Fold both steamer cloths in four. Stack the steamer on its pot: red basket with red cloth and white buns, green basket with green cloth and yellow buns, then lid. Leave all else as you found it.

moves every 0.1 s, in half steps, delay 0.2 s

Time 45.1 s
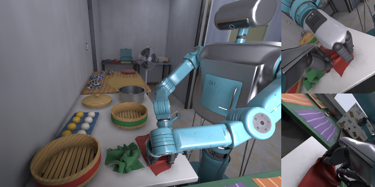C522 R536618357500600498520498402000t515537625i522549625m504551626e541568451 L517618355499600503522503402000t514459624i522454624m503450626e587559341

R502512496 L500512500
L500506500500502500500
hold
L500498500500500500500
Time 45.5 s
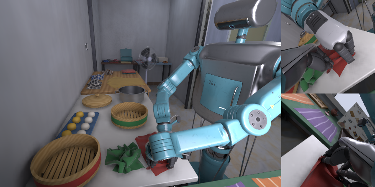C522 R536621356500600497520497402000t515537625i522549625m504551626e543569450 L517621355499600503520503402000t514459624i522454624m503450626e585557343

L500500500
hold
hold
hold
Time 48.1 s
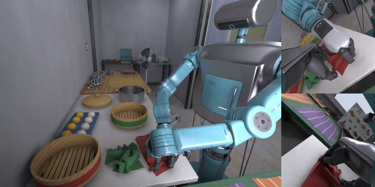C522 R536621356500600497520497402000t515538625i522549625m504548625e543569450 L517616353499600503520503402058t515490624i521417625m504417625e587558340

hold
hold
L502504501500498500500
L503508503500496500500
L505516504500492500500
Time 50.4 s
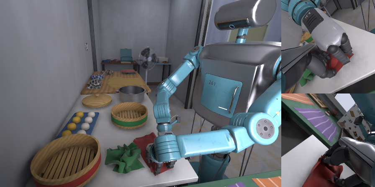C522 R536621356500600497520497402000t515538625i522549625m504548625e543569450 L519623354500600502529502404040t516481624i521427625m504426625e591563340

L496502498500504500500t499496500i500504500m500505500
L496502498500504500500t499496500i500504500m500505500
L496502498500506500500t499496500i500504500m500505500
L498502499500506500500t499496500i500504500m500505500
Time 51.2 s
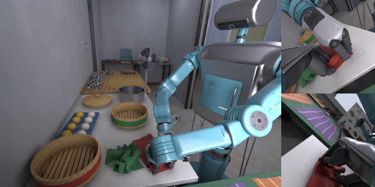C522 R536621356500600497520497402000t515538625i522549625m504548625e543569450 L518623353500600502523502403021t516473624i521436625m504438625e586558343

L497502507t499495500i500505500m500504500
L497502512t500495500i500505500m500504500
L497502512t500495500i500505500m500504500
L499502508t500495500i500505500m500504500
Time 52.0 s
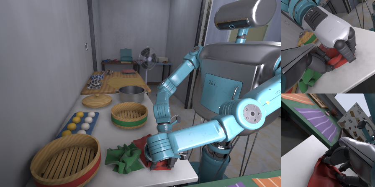C522 R536621356500600497520497402000t515538625i522549625m504548625e543569450 L516622356500600503520503402002t515465625i521448626m504448626e583554345

Lt501479493i498513495m500507497
Lt503470487i497519491m501510494
Lt503468486i497521490m501511494
hold
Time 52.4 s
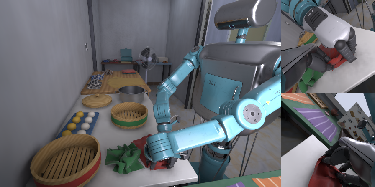C522 R536621356500600497520497402000t515538625i522549625m504548625e543569450 L516622356500600503520503402000t515464626i521449626m504450626e583554345

hold
R500496500 L500498500
R499492502 L502492501500498500500
R500486504 L501486503
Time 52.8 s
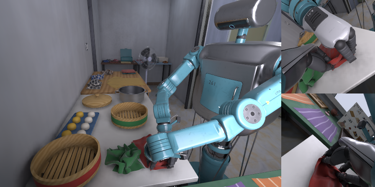C522 R536621356500600497520497402000t515538625i522549625m504548625e543569450 L516622356499600503520503402000t516464626i522450626m506451625e583554345

R502480505 L500480504500498500500
R502474505503500499500 L499472506498498499500
R502470505 L502468505498496499500
R501468507 L502466505498496499500
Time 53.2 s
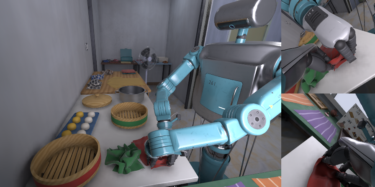C522 R536618357500600497520497402000t515538625i522549625m504548625e542569451 L516619356500600503521503402000t516464626i522450626m506451625e585557343

R501468507502500501500 L500466504498496499500
R499472506504500502500 L499470506498496499500
R500478504 L500476504
R501484503 L501482503
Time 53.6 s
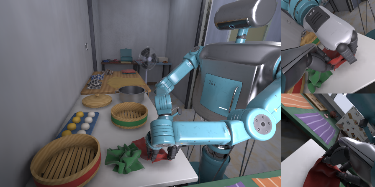C522 R536612358500600499520499402000t515538625i522549625m504548625e540567452 L516612358500600501524501403000t516464626i522450626m506451625e588560341

R501488503 L501486503
L499492502498500499500
hold
hold
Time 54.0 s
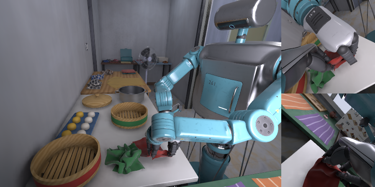C522 R536608359500600500520500402000t515538625i522549625m504548625e538566453 L517608358500600500525500403000t516464626i522450626m506451625e589560340

hold
R502494501 L502496501
R504490502 L504490502
R503486503 L504488502
R503486503 L502486501
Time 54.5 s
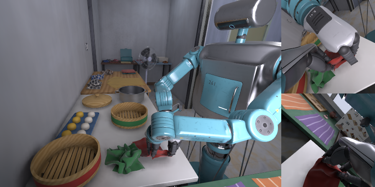C522 R537608359500600500520500402000t515538625i522549625m504548625e538566453 L517608358500600500525500403000t516464626i522450626m506451625e589560340

R503482503 L501484503
R502480505 L503482503
R502476505 L505480504500498500500e506500487
R504474506 L505478504
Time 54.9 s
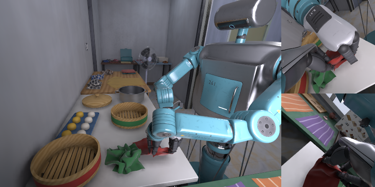C522 R537605360500600500520500402000t515538625i522549625m504548625e537565453 L517605359500600500525500403000t516464626i522450626m506451625e589561339

R505472509 L504474506
R504468511 L504470511
R505464513 L504468511
R504460515 L504466511
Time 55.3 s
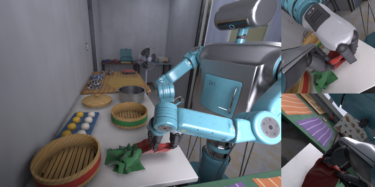C522 R538599361500600500520500402000t515538625i522549625m504548625e536564454 L518601360500600500526500403000t516464626i522450626m506451625e590560337

R504458517e484480511 L504462515e500490489
R505456519 L505460518500498500500e500486485
R506454522 L505458519e499486487
R504454526 L504456521e496484489
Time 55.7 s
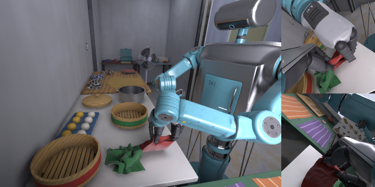C522 R539591364500600499520500402000t515538625i522549625m504548625e533561456 L519593362500600500526500403000t516464626i522450626m506451625e590559336

R503450529 L502454525e494478489
R501448533 L501452529503498499500e492478494
R499446539 L499450537
R496446544 L497448542500498500500e482474505
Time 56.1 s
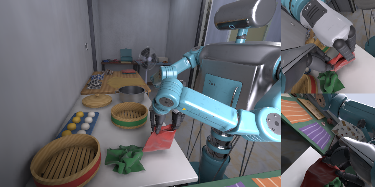C522 R540582369500600499520499402000t515538625i522549625m504548625e530558460 L520584367500600499527499404000t516464626i522450626m506451625e590556333

R494448550 L495452548e481468503
R493454551 L494454550500498500500
R492460553 L491462551
R492468553 L491468551502498501500
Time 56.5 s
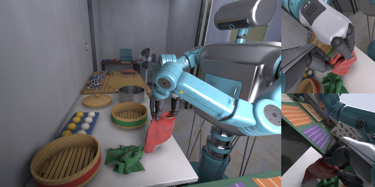C522 R539570378500600499520499402000t515538625i522549625m504548625e527554465 L519574375500600500528500404000t516464626i522450626m506451625e586550334

R493478551 L491478551500496500500
R494486550 L492486549
R494492550 L493492547500498500500
R492494549 L493494547
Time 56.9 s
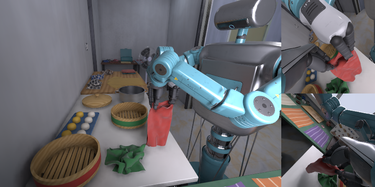C522 R538564389500600499520499402000t515538625i522549625m504548625e524552474 L518567386500600500530500405000t516464626i522450626m506451625e582547338

R492494544 L492494543502498501500
R492496543503500499500 L491496540
R494496539 L492498538500498500500e489486515
R493498536 L493498536e490478509
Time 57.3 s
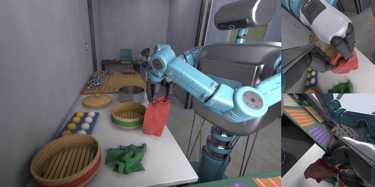C522 R536562399500600499520499402000t515538625i522549625m504548625e524551483 L516566395500600500531500405000t516464626i522450626m506451625e579546344

R493498532 L493496532499498502500e491480507
R494498528 L494498528e492484508
R496500524 L496500524e492486508
R495500522 L496500520e492486509
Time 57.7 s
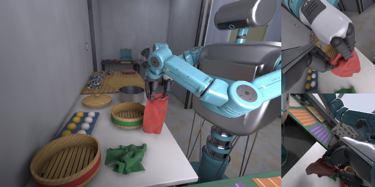C522 R535561407500600500520500402000t515538625i522549625m504548625e525551490 L515565403500600500532500405000t516464626i522450626m506451625e577542347

R496500520 L497500518e495488507
R497500518 L497498516e496488505
R498500514 L497500516500498500500e496488505
R497500512 L496500514e497488503
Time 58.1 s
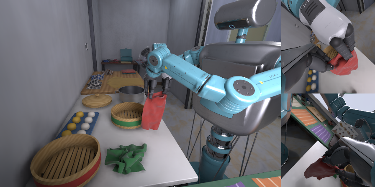C522 R534561411500600500520500402000t515538625i522549625m504548625e526551495 L514565407500600500533500405000t516464626i522450626m506451625e576539348

R499500508
hold
L500500500
hold
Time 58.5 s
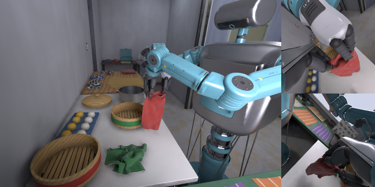C522 R533561414500600500520500402000t515538625i522549625m504548625e526550497 L513565410500600500533500406000t516464626i522450626m506451625e575537349

hold
hold
hold
hold
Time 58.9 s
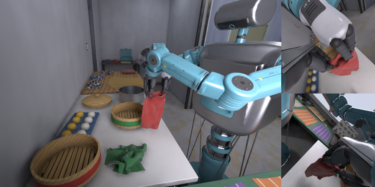C522 R533561414500600500520500402000t515538625i522549625m504548625e526550497 L513565410500600500533500406000t516464626i522450626m506451625e575537349

hold
R509504504 L509506504
R518508510 L518512508e505506485
R523510512 L524516510e506504481
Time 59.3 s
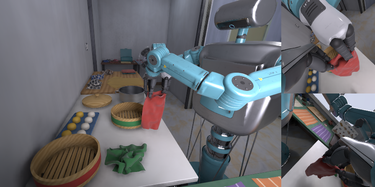C522 R533561414500600500520500402000t515538625i522549625m504548625e526550497 L513565410500600500533500406000t516464626i522450626m506451625e575537349

R521512511 L521514511e507502483
R517514507 L517516507e507508490
R511516505 L511520505e505512493
R508520497 L506524496
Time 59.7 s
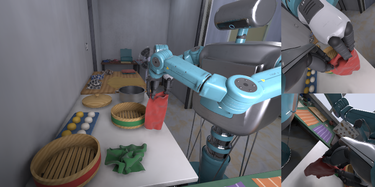C522 R537563416500600500520500402000t515538625i522549625m504548625e528551500 L517568412500600500533500406000t516464626i522450626m506451625e576538346

R507522490 L507526490
R511526481 L509528480
R514528473 L512530472
R514530469 L512530468
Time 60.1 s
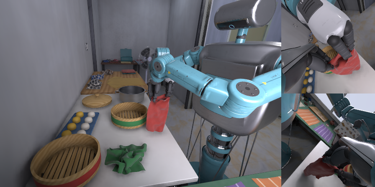C522 R539567416500600501520500402000t515538625i522549625m504548625e529554500 L519572411500600500533500406000t516464626i522450626m506451625e578541344

R511532470 L511532470
R510532472 L511534470
R511532470 L511534470
R512534468 L509534469
